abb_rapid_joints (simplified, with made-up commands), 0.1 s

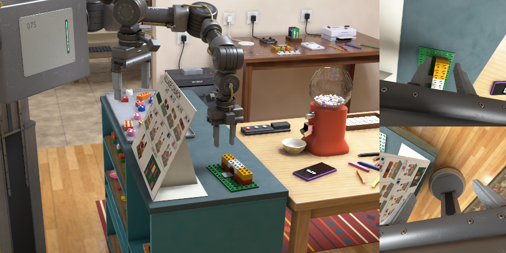R joints 141 -1 -131 108 -36 38 -161, 456 -39 363, 0 0 -100, 0 -100 0, 110. L joints 86 45 -108 90 -70 -3 95, 529 371 85, 0 0 -100, 64 77 0, 44. Torso joints 775. Base. Camera 1295 -1184 803, -47 81 -36, 86 51 2
T_ROB_R: MoveAbsJ [141.1,-1.3,-130.5,107.9,-36.0,37.7,-161.2], v10, fine, tool0;
T_ROB_R: g_MoveTo 110.0;
T_ROB_L: MoveAbsJ [86.4,45.2,-107.8,90.2,-69.5,-2.8,95.5], v10, fine, tool0;
T_ROB_L: g_MoveTo 44.4;
Set_torso [775.5];
Set_base [0.0,0.0,0.0];

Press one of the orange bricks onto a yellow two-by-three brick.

T_ROB_R: MoveAbsJ [141.1,-1.4,-130.5,107.9,-36.0,37.7,-161.1], v10, fine, tool0;
T_ROB_L: MoveAbsJ [87.0,53.3,-108.2,99.5,-70.3,-5.1,92.2], v400, fine, tool0;
Set_base [0.1,0.0,0.0];
